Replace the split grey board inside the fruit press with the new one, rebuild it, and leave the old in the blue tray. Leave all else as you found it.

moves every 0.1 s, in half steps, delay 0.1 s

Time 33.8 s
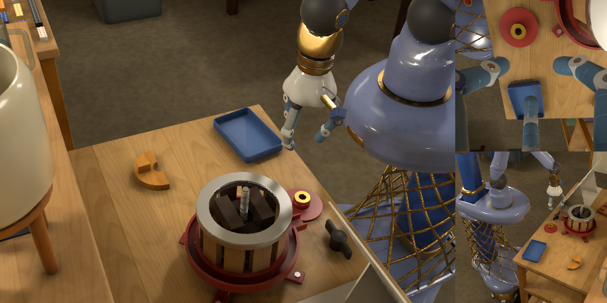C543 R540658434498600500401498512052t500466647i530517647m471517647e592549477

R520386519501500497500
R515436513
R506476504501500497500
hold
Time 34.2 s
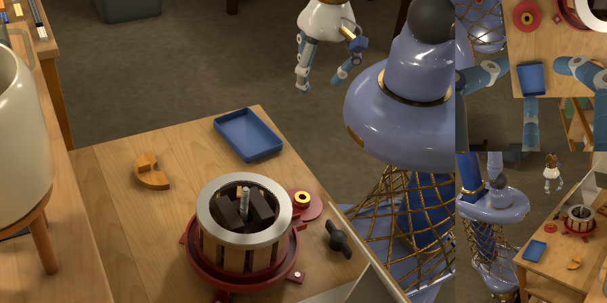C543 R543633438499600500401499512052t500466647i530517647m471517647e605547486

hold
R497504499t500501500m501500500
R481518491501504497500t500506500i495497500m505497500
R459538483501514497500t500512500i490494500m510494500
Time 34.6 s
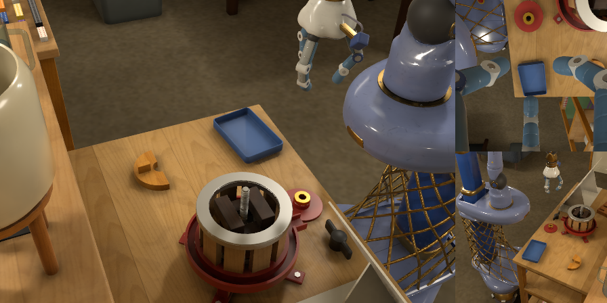C543 R543633438500600500401500512052t500466647i530517647m471517647e604547486

R435560473499540498500t500512500i490494500m510494500
R421572466498568496500t500512500i489494500m511494500
R413580465496582495500t500503499i497498499m504498499
R411584464494588496500t500509496i488493494m512493494e413542435
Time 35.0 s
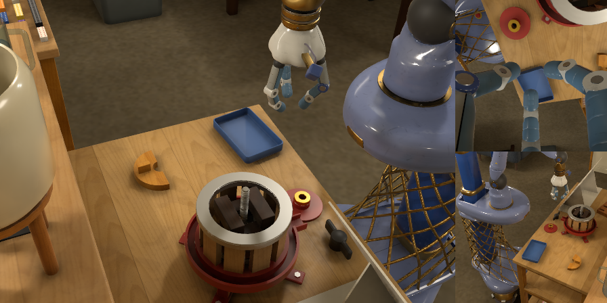C543 R530645432503600500409503540027t500480647i519511647m481511647e589550476

R411582464495586498500t500503500i496498500m504498500
R416578466493578499500t500504499i495497498m505497498
R432562472494552501500t500509496i489493494m511494494
R451542481497522503500t500498501i502501501m498501501
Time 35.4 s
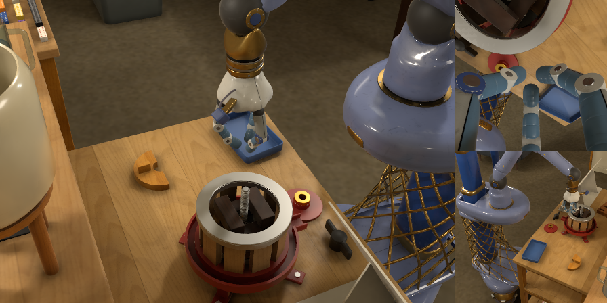C543 R511663424506600494451508587012t500486645i512507645m488507645e570561462

R475522489499508503500t500503499i495497498m505497498
Rt500495503i506504504m494504504
R500500500t500502500i498499500m502499500
Rt500508496i491495495m509495495
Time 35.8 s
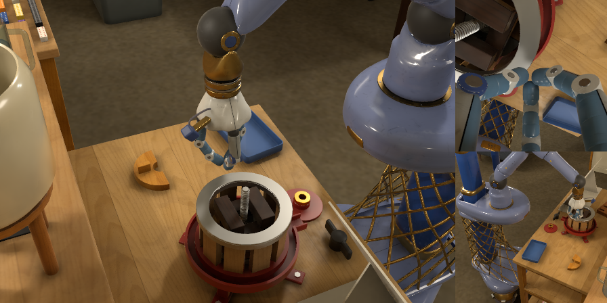C543 R505669421505600493460509591004t500488644i508505643m492504643e564566459

Rt500488501i498499501m502499501
Rt500489501i500500502
Rt500488502m498502503
Rt500487501i501501502m499501502
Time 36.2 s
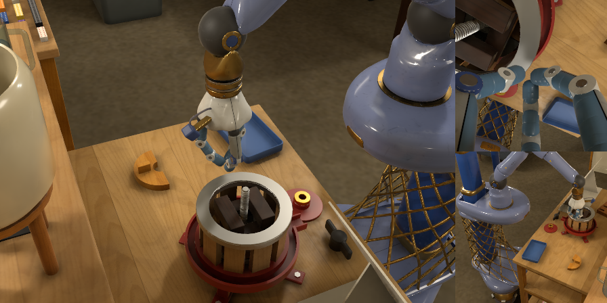C543 R505669421504600492460509591008t500481645i508504645m493504645e564566459

Rt500486501
Rt500486501
Rt500489500
Rt500493500
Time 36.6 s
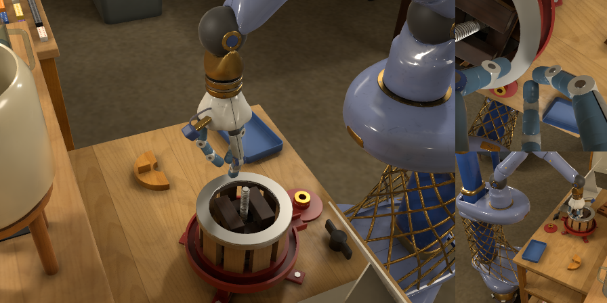C543 R505669421504600492460509591020t500466646i509505647m491505647e564566459

hold
hold
hold
R497514503499500503500
R494530505497500503500
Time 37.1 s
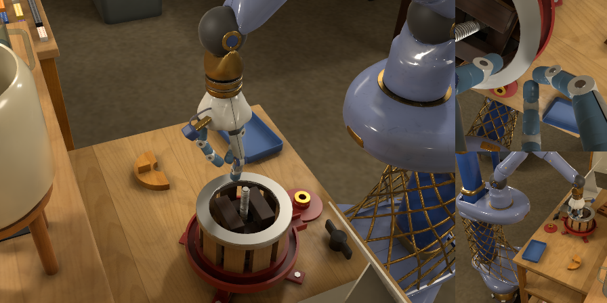C543 R505669421504600492460509591025t500459647i509505647m491505647e564566459

R495530504
R499524503
R501520497
R502514495
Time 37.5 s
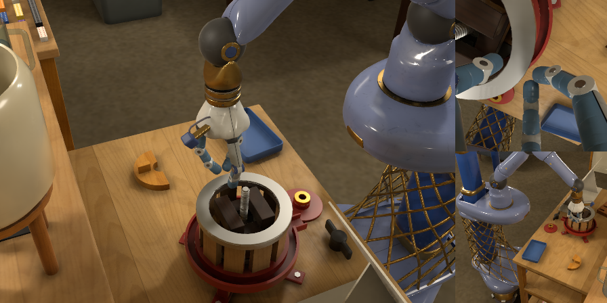C543 R504675422503600491460509591025t500459647i509505647m492505647e562568458

R502506495
hold
hold
hold
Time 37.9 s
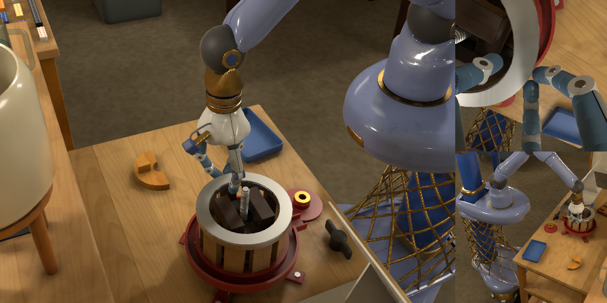C543 R504677421503600491460509591025t500459647i509505647m492505647e562568457

Rt500505500i495497500m505497500
hold
Rt500505500i495497500
Rt500505500
Rt500505500
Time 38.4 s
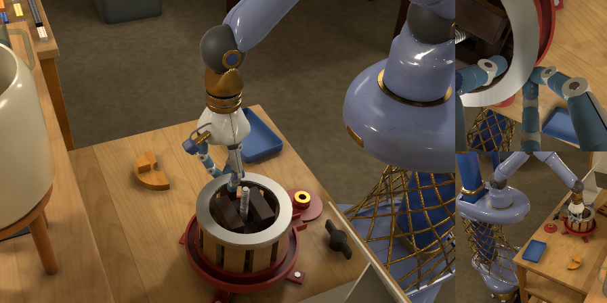C543 R504677421503600491460509591018t500464647i507503648m494503648e562568457

Rt500505500
Rt500501500i495498498m504499498
Rt500510497i483492490m516492490
Rt500520492i472485478m527485479
Rt500527488i466482468m534482469
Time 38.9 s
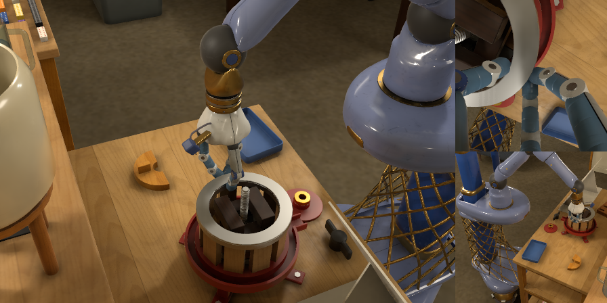C543 R504677421503600491460509591013t500468646i505502648m494502647e562568457

Ri469483470m531483471
Rt500527488i468483470m531483471
hold
hold
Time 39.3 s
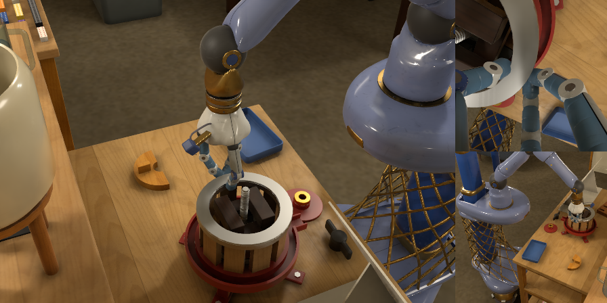C543 R504677421503600491460509591009t500469646i504501647m497501646e562568457

hold
hold
Rm530483472
hold
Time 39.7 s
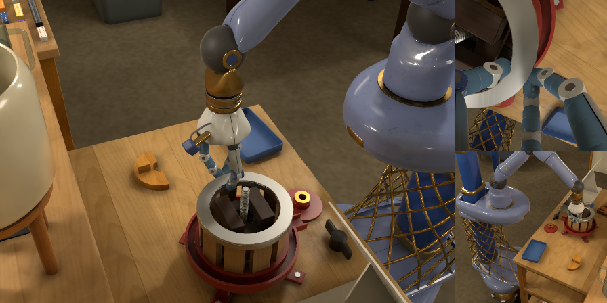C543 R504677421503600492460509591009t500469646i504500647m498501645e562568457

Ri467483469
hold
hold
hold
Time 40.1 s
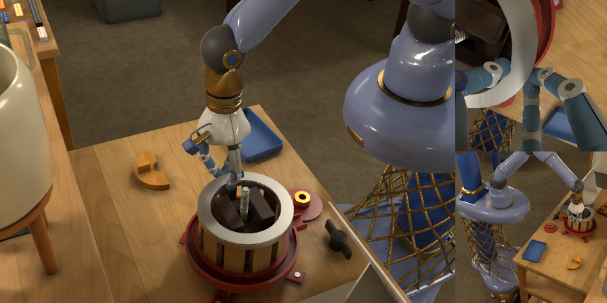C543 R504677421503600492460509591009t500469646i505500647m499501645e562568457

hold
R500490500
R500482500
R501478502
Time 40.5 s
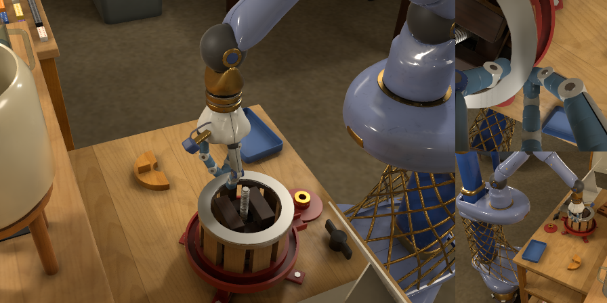C543 R504676421503600492460509591009t500469646i505500647m499501645e562568457

R501472502
R499446503
R497424508
R490430540
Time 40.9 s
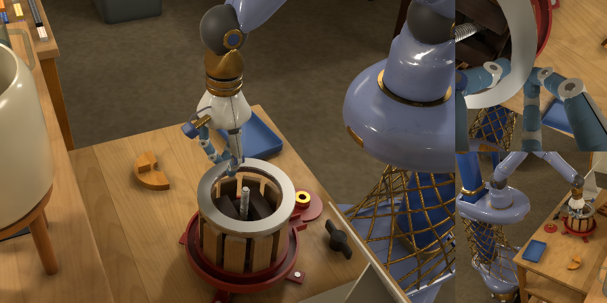C543 R504666421502600492460509591009t500469646i505500647m499501645e565565459

R479448578
R470480602
R466510613
R467532614
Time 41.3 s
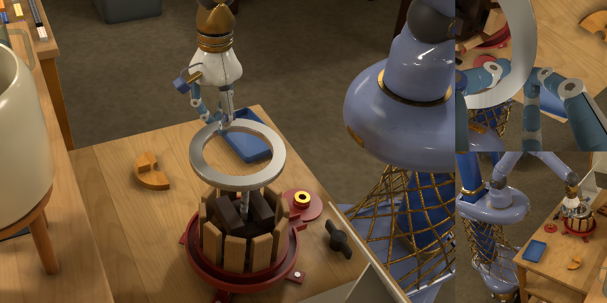C543 R499658439502600491460509591009t500469646i505500647m500501645e567561467

R469544609
R474560596
R477580583
R482598561
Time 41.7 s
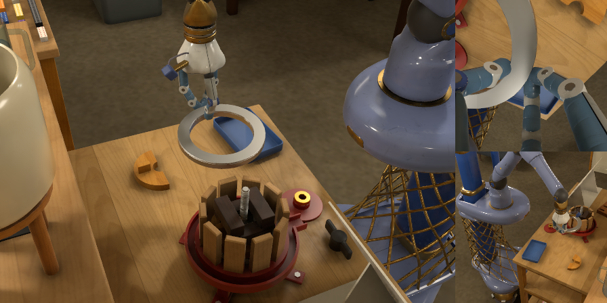C543 R492670462503600491460509591009t500469646i505500647m500501645e560564474

R490612540
R495618518
R497614503
R499590498
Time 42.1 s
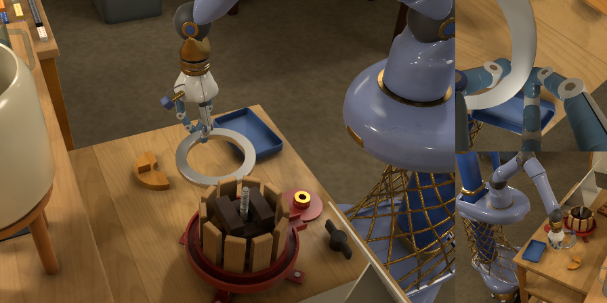C543 R490695470503600492460509591009t500469646i505500647m500501645e547574476

R501564497
R501532497
R502508499
hold
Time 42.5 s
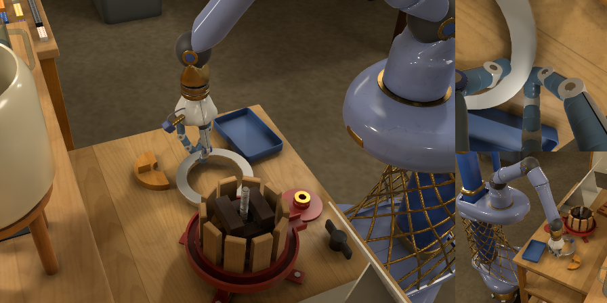C543 R489707469503600492460509591009t500469646i505500647m500501645e540583476

hold
hold
R500502500499500498500
R500508500
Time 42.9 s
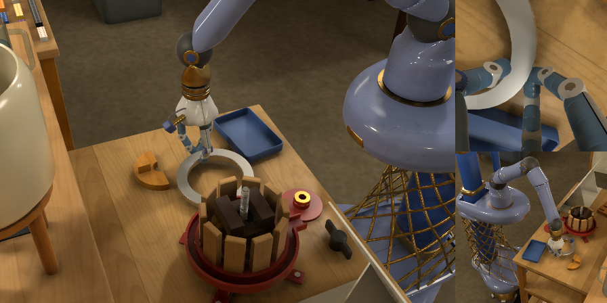C543 R490707469502600492460509591009t500469646i505500647m500501645e540583476

R500510500497500497500
R500510500
R500510500
R500510500
